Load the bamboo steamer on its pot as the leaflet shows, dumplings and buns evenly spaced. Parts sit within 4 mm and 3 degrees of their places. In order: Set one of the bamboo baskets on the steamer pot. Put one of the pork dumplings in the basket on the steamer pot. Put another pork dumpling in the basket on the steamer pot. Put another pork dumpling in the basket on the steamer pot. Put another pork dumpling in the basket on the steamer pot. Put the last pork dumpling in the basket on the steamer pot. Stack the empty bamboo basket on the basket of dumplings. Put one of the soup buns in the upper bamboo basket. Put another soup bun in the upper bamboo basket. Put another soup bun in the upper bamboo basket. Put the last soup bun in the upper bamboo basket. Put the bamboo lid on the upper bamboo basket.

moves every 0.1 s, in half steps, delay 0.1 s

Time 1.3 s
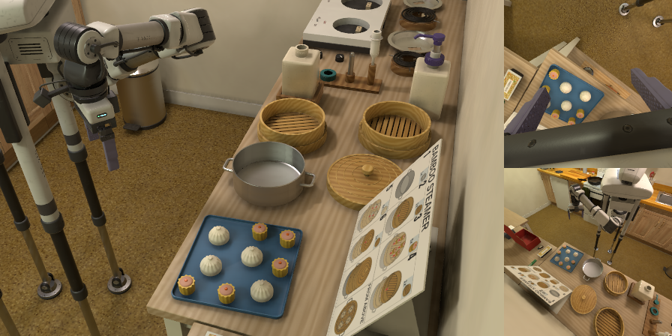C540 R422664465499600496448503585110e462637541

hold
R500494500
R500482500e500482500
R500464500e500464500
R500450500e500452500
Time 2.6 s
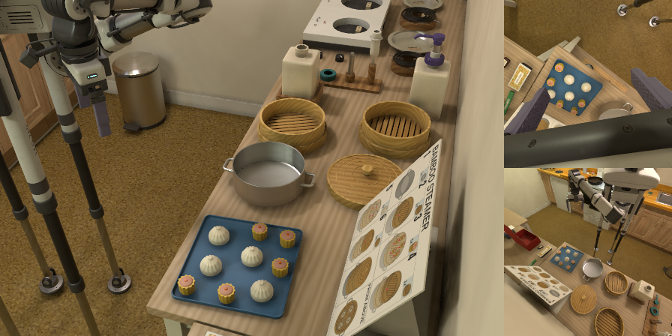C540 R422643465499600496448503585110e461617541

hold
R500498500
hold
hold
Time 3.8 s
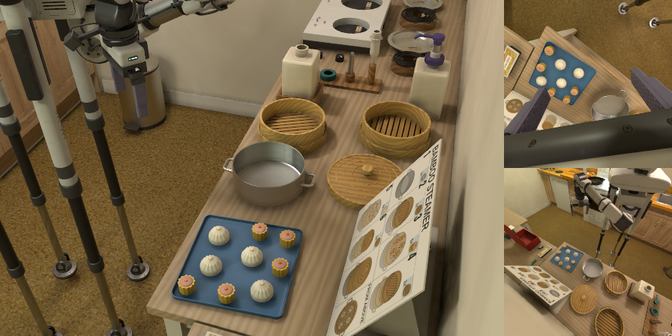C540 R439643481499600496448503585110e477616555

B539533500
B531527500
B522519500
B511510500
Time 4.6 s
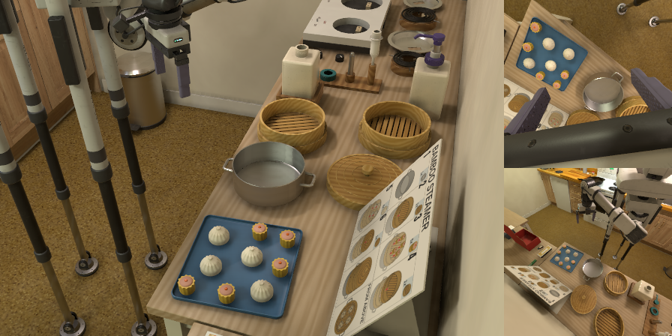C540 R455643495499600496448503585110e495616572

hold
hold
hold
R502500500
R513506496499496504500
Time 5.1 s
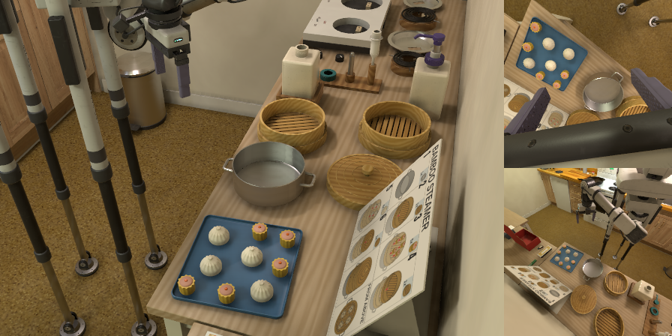C540 R455643495499600496448503585110e495616572

R534520487499486508500e507508519
R568540478496472516500e512512538
R607560476491458521500e518518557
R651578480486444526500e523530576
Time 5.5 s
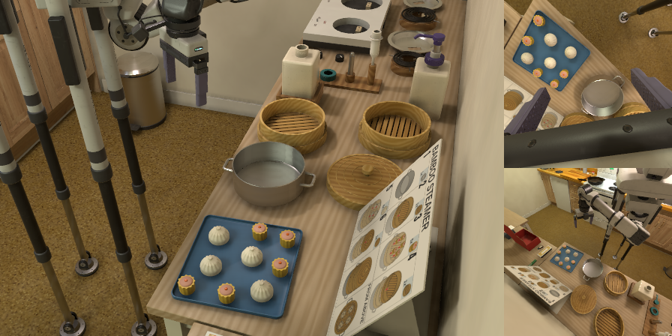C540 R464649492492599493437500578110e497617576

R691598494484434526500e523538592
R730616520480424523500e517542604
R756630557477418517500e509544615
R774640604476414511500e500544623
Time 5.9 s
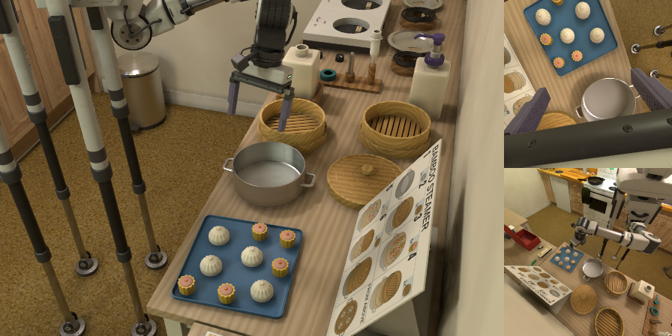C540 R504669493482595475409494540110e501624593

R768644652479412503500e492544622
R748642691484416496500e482542619
R711632712489424490500e476540608
R668614711494436489500e472534593
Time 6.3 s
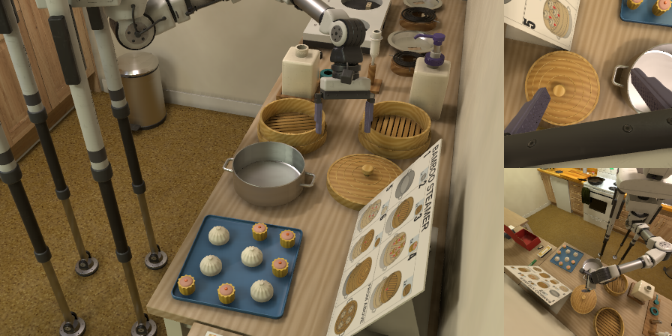C540 R556697525501591458401494484110e500634616

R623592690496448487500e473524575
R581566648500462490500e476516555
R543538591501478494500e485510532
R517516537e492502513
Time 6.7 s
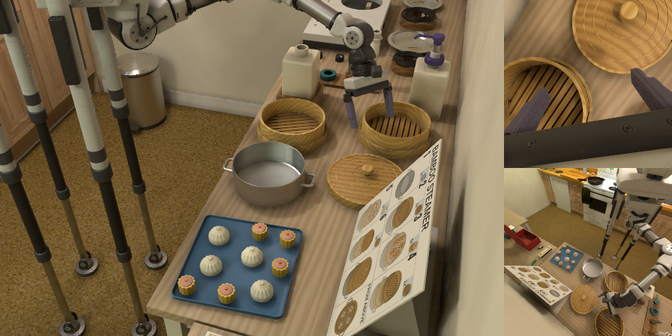C540 R578714560521589459412499453110e495640632

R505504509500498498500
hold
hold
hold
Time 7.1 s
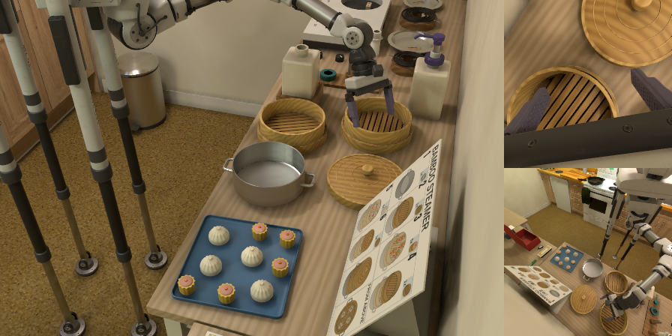C540 R580715563522589460413500451110e494640633

R494502499500494500460
R486506502500486500460
R477510505500476498460
R473514506500470498500
R475528506498474500460
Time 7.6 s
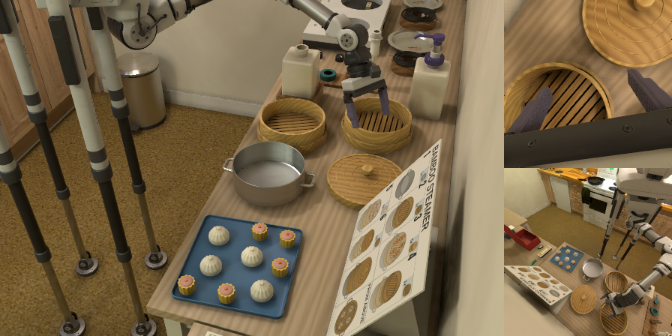C540 R577716563526589462418500443095e492636635

R481542505498480500465
R489552504
R496550501
R498542500
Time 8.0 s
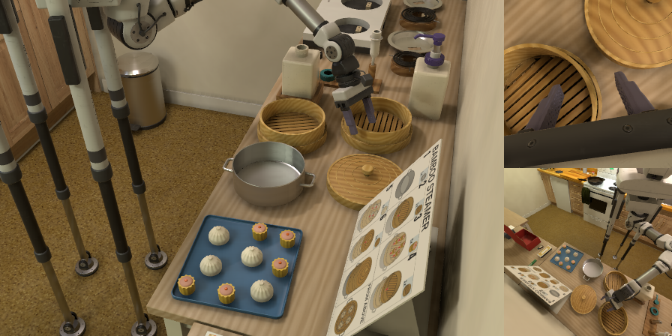C540 R573724564532588466427500432067e492633635

R500530498500500500500
hold
hold
R500500500
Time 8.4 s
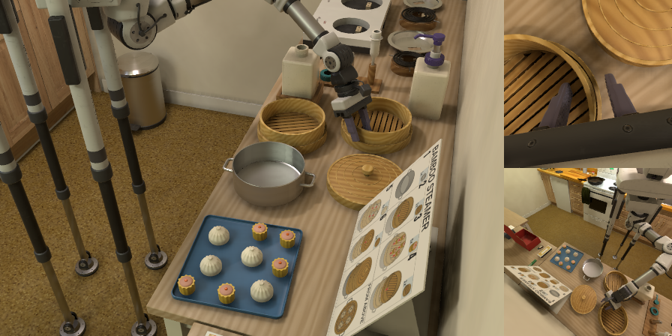C540 R573730564532588466427500432046e493636634

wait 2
R496500501
R491500505
R491500507
R491500505
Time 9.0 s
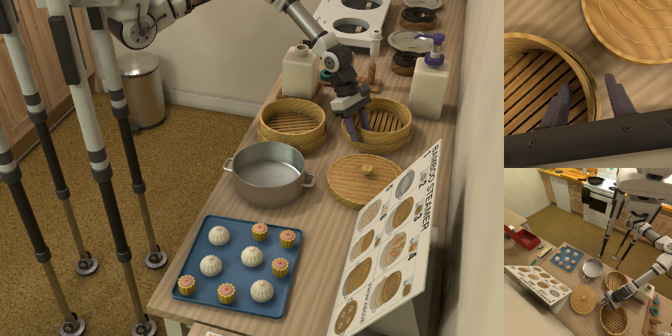C540 R572731564532588466427500432046e493636634

hold
R498500502
hold
hold
hold
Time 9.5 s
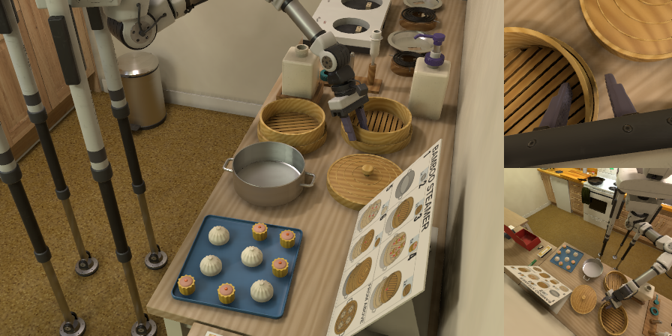C540 R571731565532588466427500432046e492635635

R500500500500500500460
R500500500500500500460
R500500500500500500460
R500500500500500500460
R500500500500500500473
hold
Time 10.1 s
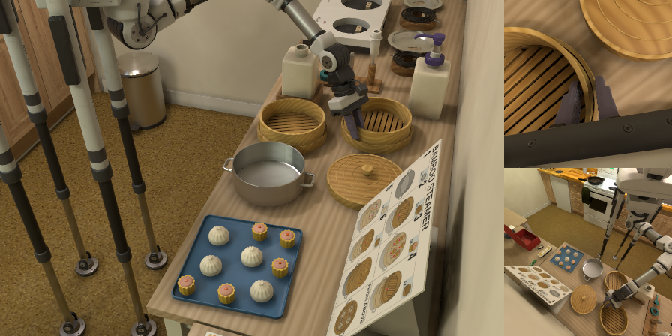C540 R571731565532588466427500432013e492635635

hold
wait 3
R500482500
R498460498
R491428493
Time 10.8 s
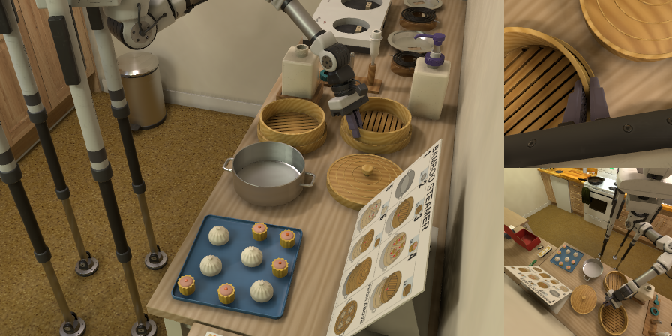C540 R571730565532588466427500432007e492635635

R478408485e475456517
R458402471e472468526
R439416461e473486532
R425434448e480496527
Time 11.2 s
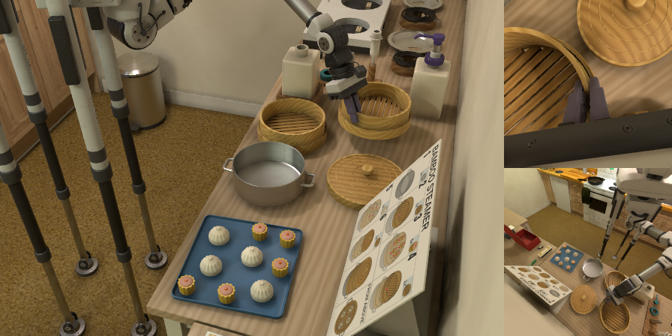C540 R567713562532588466427500432007e487627639

R416448443500500500500e485500520
R408462438e492502511
R406472437e499510506
R405480435e505502495
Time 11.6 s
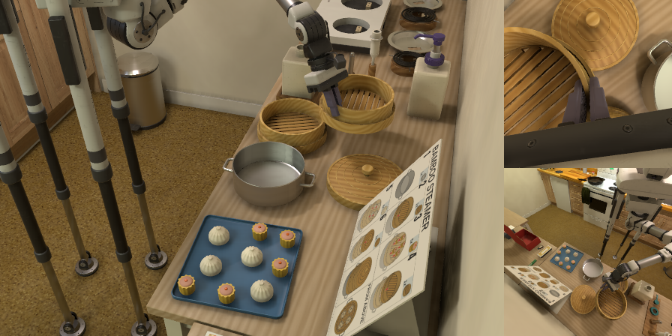C540 R550703551532589466427500431007e484627643

R403488435e512508486
R403494433e519512481
R403500435
R405506435
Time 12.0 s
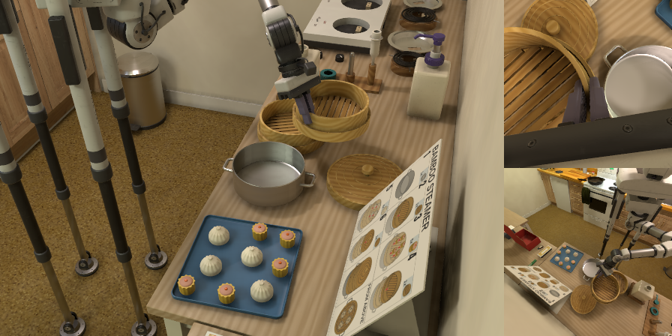C540 R533700539532589466427500431007e486629641

R406510437
R414514443
R426518453
R448518466
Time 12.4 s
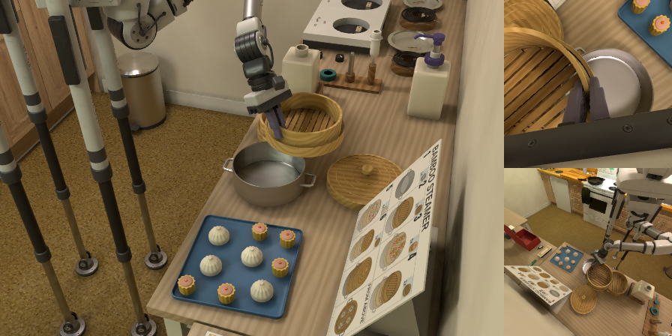C540 R512702525532588466427500431007e491627632

R467516479
R483510491
hold
hold
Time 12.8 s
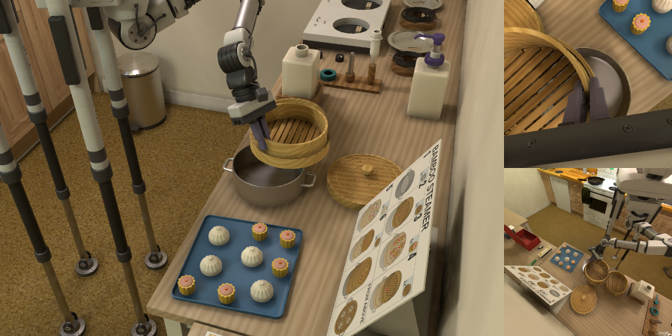C540 R504705520532589466427500432007e495629625

hold
R485502490
R467506477
R448508466500502498500
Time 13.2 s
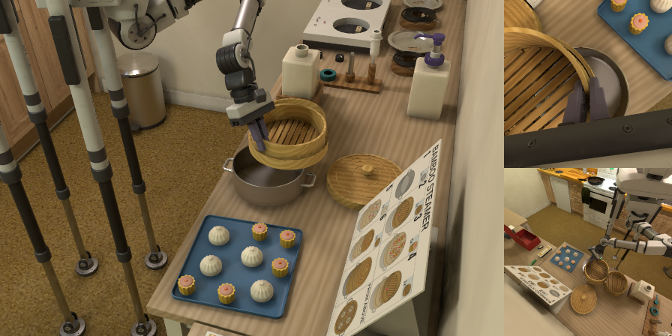C540 R502706518532588466427500432007e495629625

R443510463
R448518468e520508446
R459528474e519512454
R476534486e515518470
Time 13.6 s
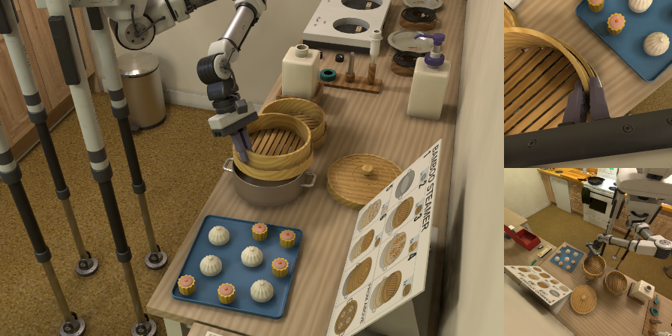C540 R492709511532588466427500432007e499631615

R491534495500500500500e510522485
R498530500e507518493
R500522500e505514495
R500510500e503506496
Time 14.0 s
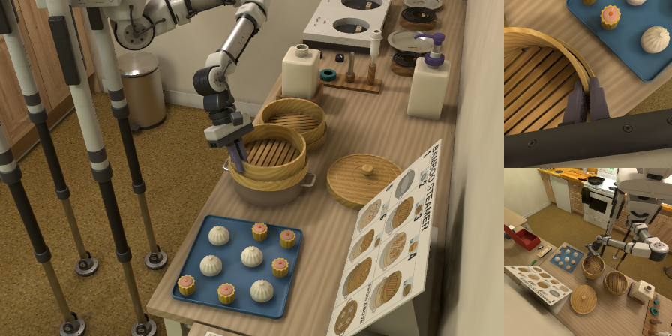C540 R490716510532588465427499432007e502635610

Re501502496
hold
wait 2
R500502500500500500523
hold
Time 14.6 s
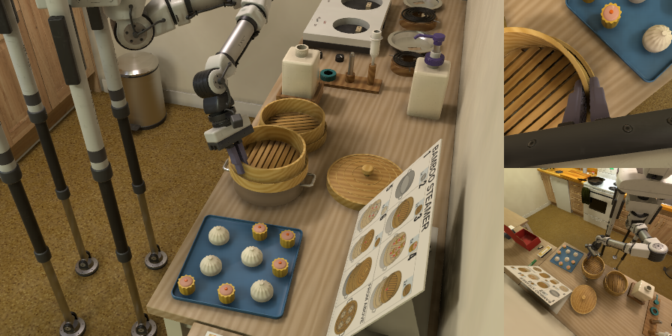C540 R490716510532588466427500432007e502636610

hold
hold
hold
hold
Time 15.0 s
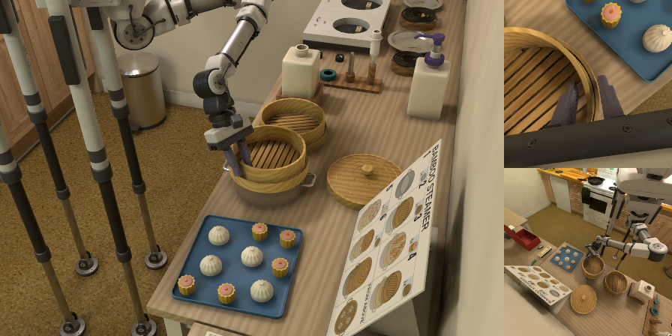C540 R490717510532588466427500432030e502636610

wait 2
R500484500500500502516
R500464498
R504440486
R511432469500502498500e492456485
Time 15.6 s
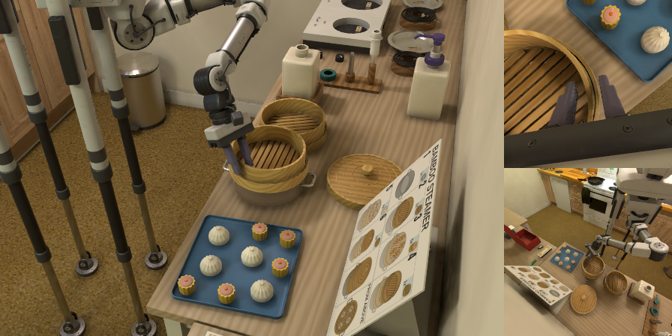C540 R490713510531588465427499432030e501634611

R521450438500504498500e501470454
R528480411500504500500e511496427
R532506398500504502500e515518411
R532518398500504500500
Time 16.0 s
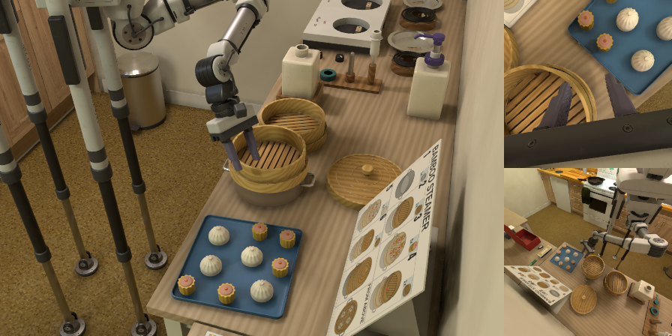C540 R494704499531588465425500433046e502629602

R531526400500504500500
R529534401500504500500
R531540403500504500500
R531542403500504498500
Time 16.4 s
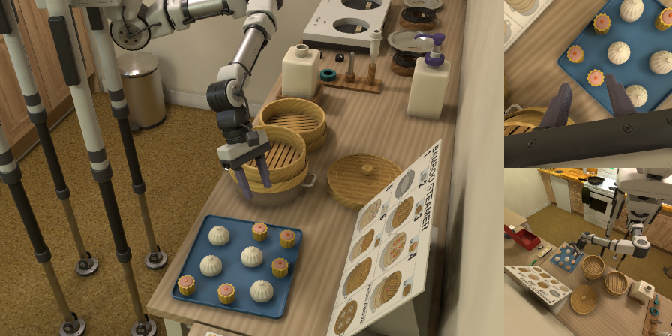C540 R500708478529589464424499436046e504635584

R530544405500504498500
R528546409500504500500
R526546421500504500500
R522542435
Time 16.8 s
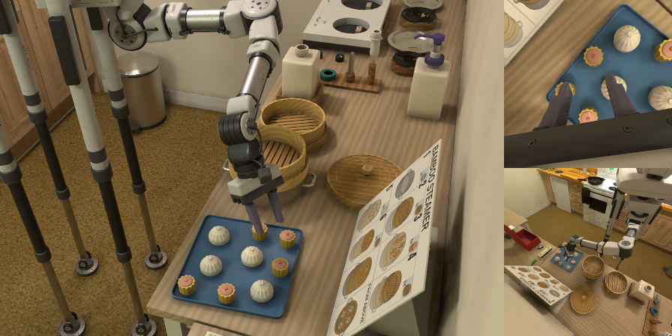C540 R506717459528589464422500438046e502644567

R515534454
R510526473
R506516489
R503506496498502500500
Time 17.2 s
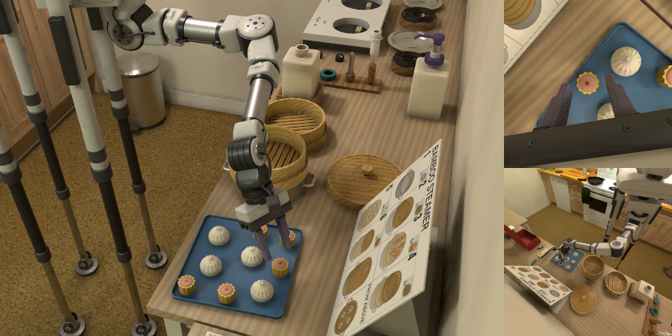C540 R510724449528589464421500439046e500650557

R500500500
hold
hold
R506516501
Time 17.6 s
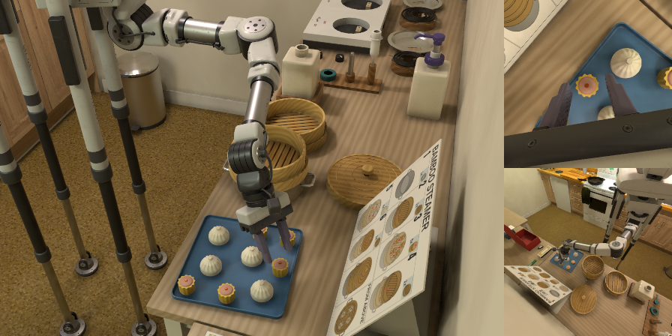C540 R510724449527589463420499439046e500651557

R510534501
R510548501
R504548501
R500540500
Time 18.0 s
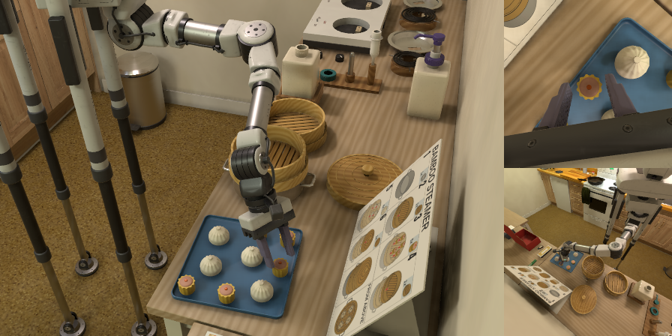C540 R511730449527589463421499439046e500654557

R498530500
hold
R500504500
R500500500
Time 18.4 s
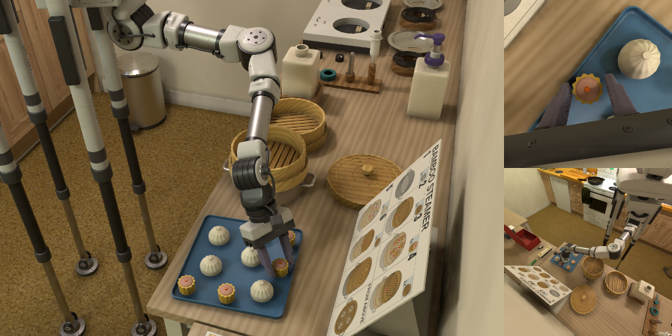C540 R511736449527589463421499439046e499658556

hold
hold
hold
R500500500500500500484
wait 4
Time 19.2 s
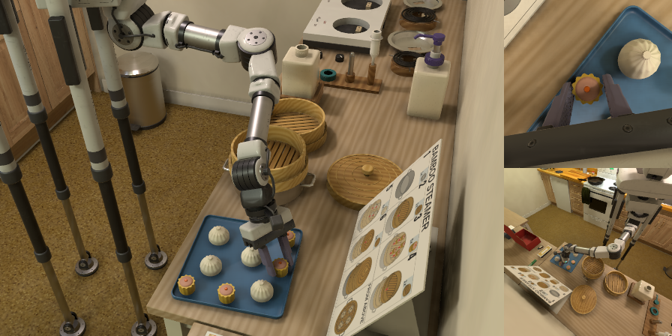C540 R511736449528589463421499439035e499658556

hold
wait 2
R500482500
R499464504
R501440522500498500500
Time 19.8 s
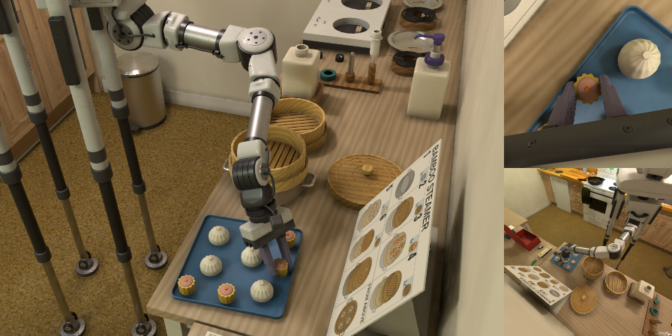C540 R511736449527589463421499439031e499657556

R501428547500496500500e516446545
R502424569500494500500e518436565
R500428583500494500500
R498436591502492500500
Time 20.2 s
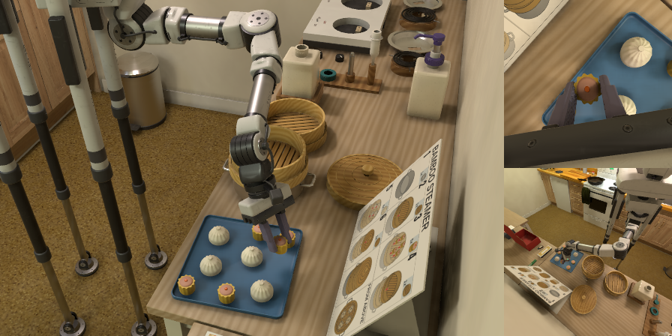C540 R511722457529589463422499438031e502648565

R500442595502492500500
R500444597500492500500
R501448599500492500500
R499450601500492502500
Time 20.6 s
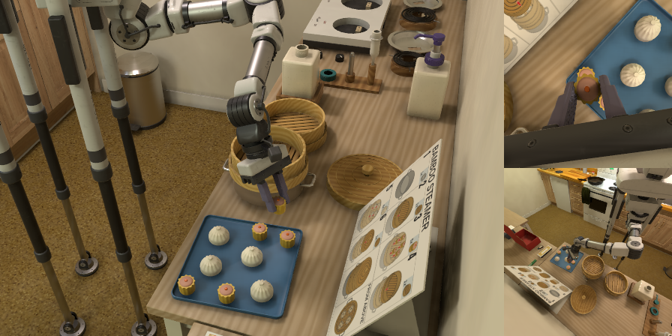C540 R511710476531589465425500434031e504637582

R499454603502492502500
R500460605502492500500
R500468605502492500500
R500484595500494500500e472476591
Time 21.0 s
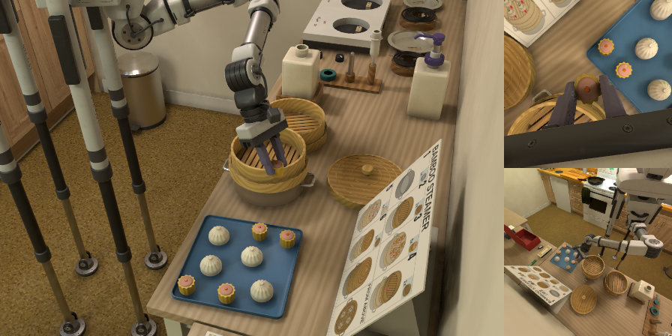C540 R510700496532589467429500430031e502630603

R500502581500494500500
R500516553
R500522526
R499518508
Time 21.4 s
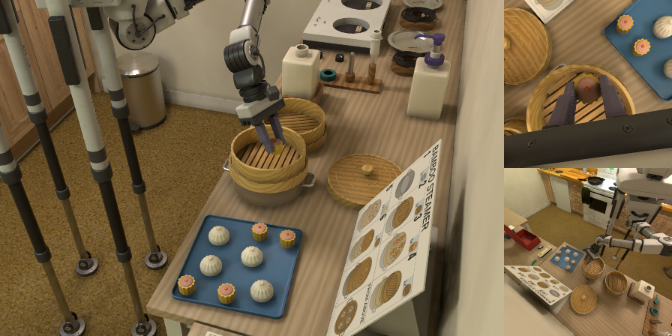C540 R510700513534589468432500427031e497627618

R500508502
hold
hold
R500516500
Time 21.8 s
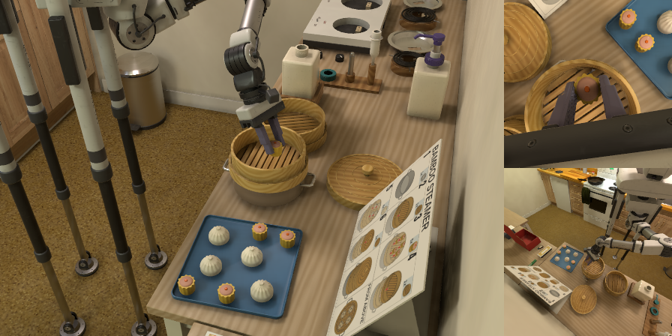C540 R510702514534589469432500427031e497628619

R500534500
R500550500
R500552500
R500548500
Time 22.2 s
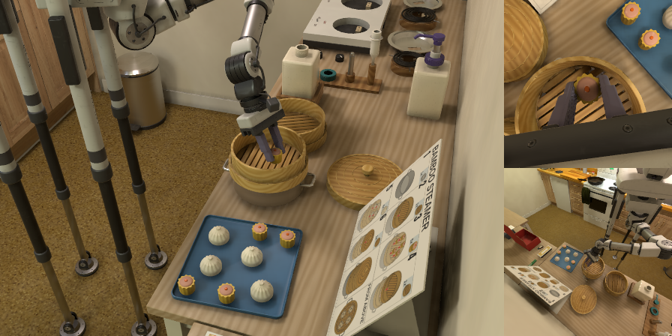C540 R510709514534589469432500427031e499631618

R500542500
R498532500
R500522500
R500512500
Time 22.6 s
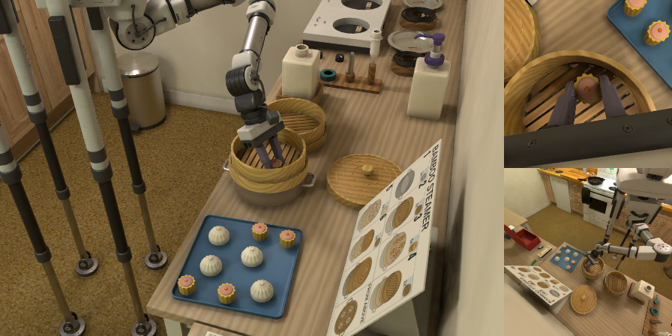C540 R510717514534589469432500427031e500637617

R500504500
hold
hold
hold
R500500500500500500515
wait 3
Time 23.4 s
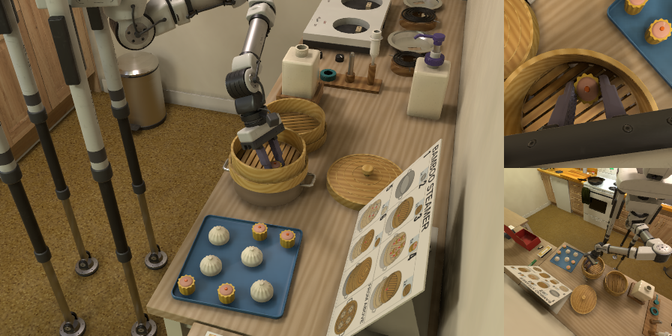C540 R510718514534589469432500427031e501638617

hold
hold
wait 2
R500482500
R500464498e493472503
